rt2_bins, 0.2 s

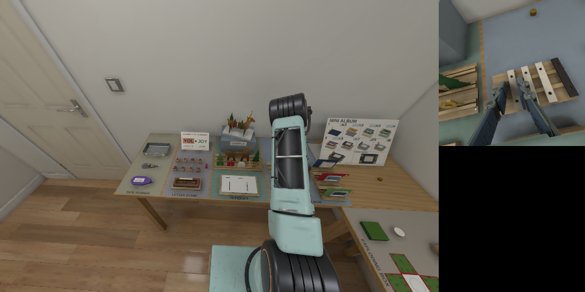R 587 -199 36, 64 0 -76, -1 -100 -1, 23. Base. Camera 2 139 779, 71 3 -71, 5 -100 0

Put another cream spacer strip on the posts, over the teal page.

0 130 128 126 128 128 128 212 128 128 128
